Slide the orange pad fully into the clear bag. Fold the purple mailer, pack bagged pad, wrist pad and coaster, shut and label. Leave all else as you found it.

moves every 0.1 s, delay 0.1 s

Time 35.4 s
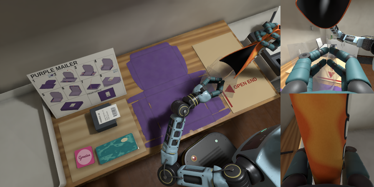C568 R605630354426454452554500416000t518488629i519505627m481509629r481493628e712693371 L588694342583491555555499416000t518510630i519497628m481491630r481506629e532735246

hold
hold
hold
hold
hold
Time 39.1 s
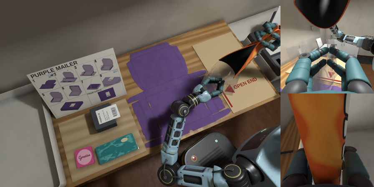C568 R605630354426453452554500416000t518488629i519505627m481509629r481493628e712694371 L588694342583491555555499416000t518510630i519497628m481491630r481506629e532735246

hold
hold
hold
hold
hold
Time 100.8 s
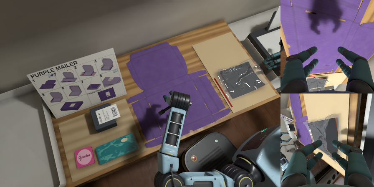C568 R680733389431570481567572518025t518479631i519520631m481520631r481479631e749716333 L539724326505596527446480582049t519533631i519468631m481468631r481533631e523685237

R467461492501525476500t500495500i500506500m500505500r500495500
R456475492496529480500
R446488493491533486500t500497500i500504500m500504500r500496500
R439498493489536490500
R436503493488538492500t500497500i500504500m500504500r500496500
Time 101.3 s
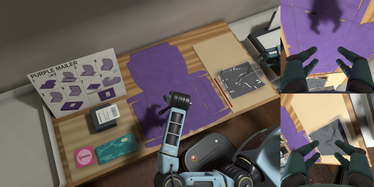C568 R666721387454589501588546486039t518472631i519528631m481527631r481473631e746703344 L539724326505596527446480582049t519533631i519468631m481468631r481533631e523685237

R435505493488538492500t500497500e460458540
R434506493487538493500t500496500i500504500m500504500r500496500e450455539
R434506493487538493500e441455536
R438506494488536493500e439460530
R456505495492526495500e454473519
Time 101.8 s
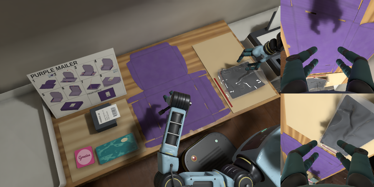C568 R638723385468595505570528434048t518468631i519532631m481532631r481468631e728685361 L539724326505596527446480582049t519533631i519468631m481468631r481533631e523685237

hold
hold
R500499500
hold
hold
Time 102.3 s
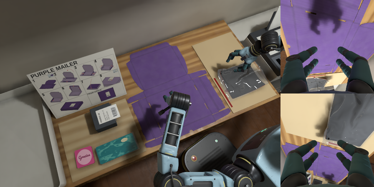C568 R627724384474596505554519418050t518467631i519533631m481533631r481467631e716678365 L539724326505596527446480582049t519533631i519468631m481468631r481533631e523685237

hold
hold
B498506497
B494517492
B489529487
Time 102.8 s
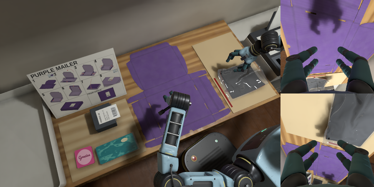C568 R627724384473596505554519418050t518467631i519533631m481533631r481467631e716678364 L539724326506596527446480582049t519533631i519468631m481468631r481533631e523685237

B485539483
B483548479
B481555475
B479559473
B479560473
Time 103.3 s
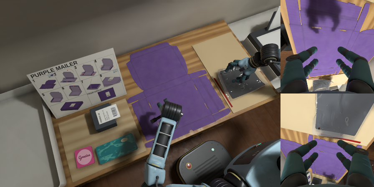C568 R621724366474596507548520415050t518467631i519533631m481533631r481467631e709678341 L530724314507596527452480585049t519533631i519468631m481468631r481533631e507685226

B479559473
B480556475
B482550478
B486541481
B489531486
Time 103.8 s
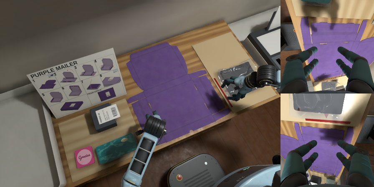C568 R612724342475596510540520411050t518467631i519533631m481533631r481467631e697678309 L515724299510596526460480590049t519533631i519468631m481468631r481533631e485685215

B493520491
hold
hold
hold
hold
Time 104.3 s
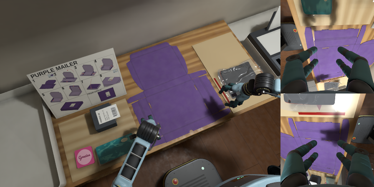C568 R608724336475596511537520409050t518467631i519533631m481533631r481467631e692678299 L511724296511596525463480591049t519533631i519468631m481468631r481533631e478685212

hold
hold
hold
hold
R500520499 L501520499
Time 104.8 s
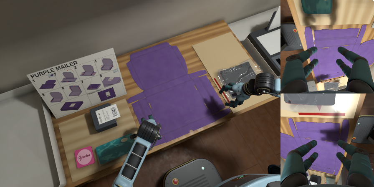C568 R609724336475596511537520409050t518467631i519533631m481533631r481467631e692678300 L511724296511596525463480591049t519533631i519468631m481468631r481533631e478685212

R500540499 L500540499
R500555499 L500555498
R500558499 L500557499
R500550498 L501549498
R500539498 L500537498
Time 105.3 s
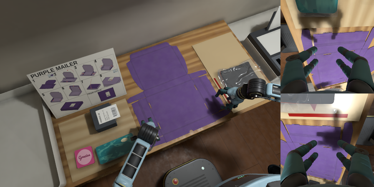C568 R608740336475596510537519409050t518467631i519533631m481533631r481467631e693683301 L511740296511596525463481591050t519533631i519468631m481467631r481533631e477690211

R501523498e499505502 L500521498
Re499501501
hold
R500500499 L501500499
hold
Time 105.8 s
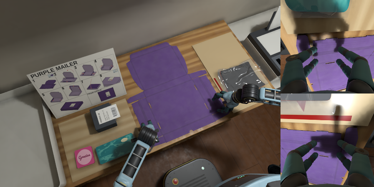C568 R608750336475596510537520409050t518467631i519533631m481533631r481467631e693686302 L511750296511596525463480591050t519533631i519468631m481467631r481533631e476693211

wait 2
R501502499 L500503499
R501505498 L501505498
R502505495 L502505495
R504503491 L504503491
R506502487 L505503486i500497501
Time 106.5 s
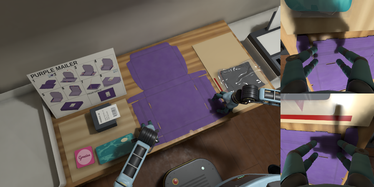C568 R608751335475596511537520409049t518467631i519532631m481533631r481467631e693686302 L511751295511596525463480591048t519533631i519469630m481467631r481533631e476693211

R507501483i500502501 L507502483
R508501481i500503501 L508501480i500492502
R508500480i500505501 L508501480i500491502
R508500480 L508500480i500495501
R508500480i500507501 L509501480
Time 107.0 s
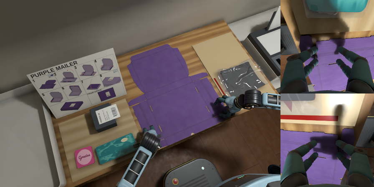C568 R611751329475596511537520409046t518467631i519529631m481533631r481467631e697688299 L514751289510596526463480591048t519533631i519469631m481467631r481533631e476694205

R508501480 L509501480i500495501
R508501481i500507501 L508501481i500494501
R506501486i500507501 L506501487
Ri500508501 Li500493501
L501501497i500492501
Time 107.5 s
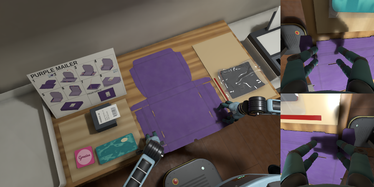C568 R614751321475596511537520409048t518467631i519531631m481533631r481467631e701690295 L517751281510596526463480591048t519533631i519470631m481467631r481533631e476695200

Ri500508501
Ri500509501 Li500491501
hold
R498495499500499501500t500501500r500501500 L502494499i500490501
R495483499501497501500 L506482500501499501500e501491504
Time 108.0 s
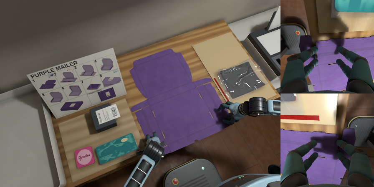C568 R614751321475596510538519409048t518467631i519532631m481533631r481467631e702690295 L517751281511596525463480591048t519533631i519469631m481467631r481533631e476695199

R483479499503488502500t500502500i500496500m500497500r500503500e489487507 L520476502503499504500i500492500
R465483499506476504500t500509499i500480497m500486498r500514498e477482516 L541480505506498508500i500502499
R450492499508465505500t500505500i500497499m500496500r500504500 L559488507508497511500i500506499
R441498500509460506500t500504500i500494499m500496500r500504500 L568493509509497513500
R438500500509457507500t500504500i500496500m500497501r500503501 L571495509510497513500i500504500
